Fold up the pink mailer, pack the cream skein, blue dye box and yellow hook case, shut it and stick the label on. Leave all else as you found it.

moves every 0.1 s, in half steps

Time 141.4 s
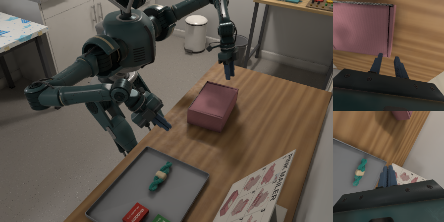C540 R497684437571570494569433528007e386658454 L569694539516596476559510580029e556625625

R458504392508528490500 L500500500500500500467
R458504392508528490500e480508514 Le500500500
R460502394510528489500
R458502392510530489500
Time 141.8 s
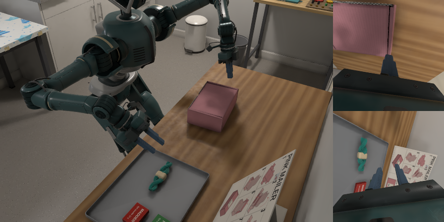C540 R488685414574565484567426509035e382659457 L569694539516596476559510580000e556625625

R457504393508528490500
R458502395508528490500
R458502395510528489500
R458502392510528489500
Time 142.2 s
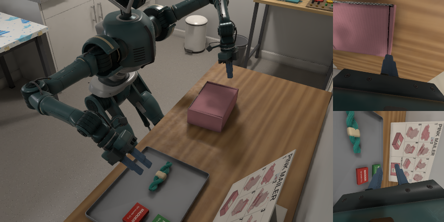C540 R478686391574561473561422490035e382659456 L569694539516596476559510580000e556625625

R457504393510528489500
R457504393508530490500
R459504401508528490500
R476502437506518494500
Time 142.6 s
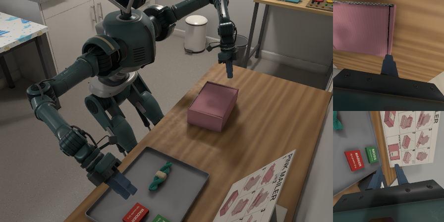C540 R469687369572559462552419473035e388658453 L569694539516596476559510580000e556625625

R491500477
hold
hold
hold
hold
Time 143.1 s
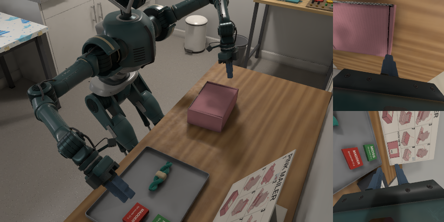C540 R469686369571559461552419472035e389658452 L569694539516596476559510580000e556625625

B499498500
B495493500
B489486500
B483480500
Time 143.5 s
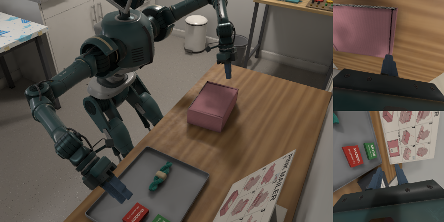C540 R466686367571559461552419472035e386658451 L566694537516596476559510580000e553625624

B478474500
B475469500
B473466500
B473466500
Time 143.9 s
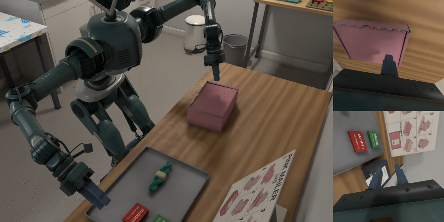C540 R451686362571559461552419472035e370658446 L551694532516596476559510580000e538625619

B473467500
B475469500
B478473500
B483479500
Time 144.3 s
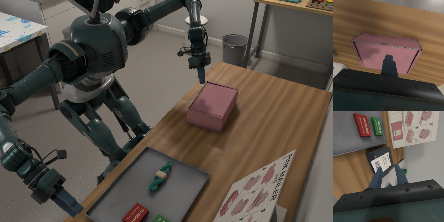C540 R434686356571559461552419472035e354658440 L534694526517596476559510580000e522625613

R503500501 B488485500
B494492500
hold
hold
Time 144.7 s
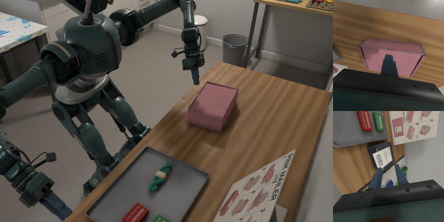C540 R429687354571559461552419472035e349658438 L529694524517596476559510580000e516625611

hold
hold
R502508499
R509542492
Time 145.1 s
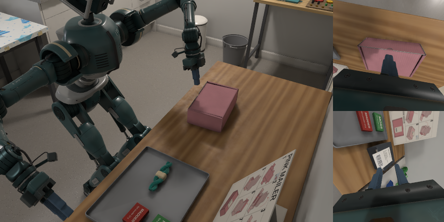C540 R430687355571559461552419472035e350658438 L530694525516596476559510580000e517625611

R519578484
R530592480
R533584478
R533552480
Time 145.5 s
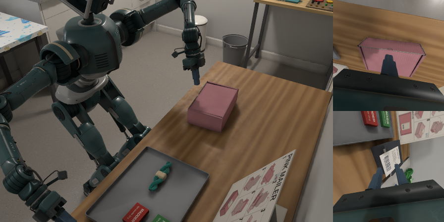C540 R435704351571559462552419472035e357660435 L530694525516596476559510580000e517625611

R527520484
R518502491
hold
hold
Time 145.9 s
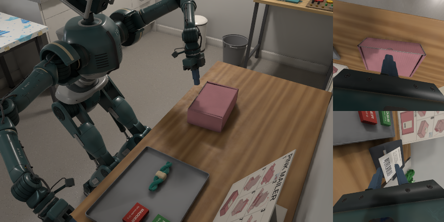C540 R439707349571559461552419473035e362662433 L530694525516596476559510580000e517625611

R500500500500500500465
R500500500
hold
hold
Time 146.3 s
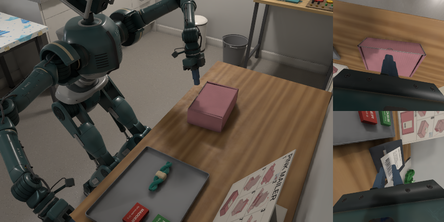C540 R439707349571559461552419473015e362662433 L530694525516596476559510580000e517625611

hold
hold
hold
hold
